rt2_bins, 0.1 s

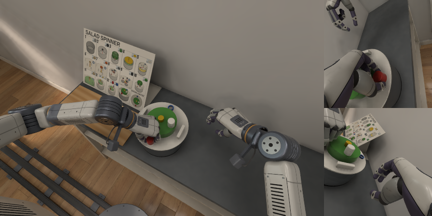R 578 -207 198, 17 30 -94, 47 81 35, 27, tips 15 26 124, 24 68 126, 6 68 125, -9 40 66, -21 39 60. L 444 -14 134, 2 -2 -100, -50 87 -3, 12, tips 15 -27 124, 16 -63 125, 6 -45 63, -10 -43 56, -22 -42 51. Base. Camera 241 -194 753, 47 29 -83, 49 -87 -2

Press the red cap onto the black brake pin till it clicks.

0 128 128 128 128 128 128 185 128 128 128 128 128 128 128 128 128 128 128 128 128 128 128 128 128 130 128 128 128 255 128 128 128 128 128 128 128 128 128 128 128 128 128 128 128 128 128 128
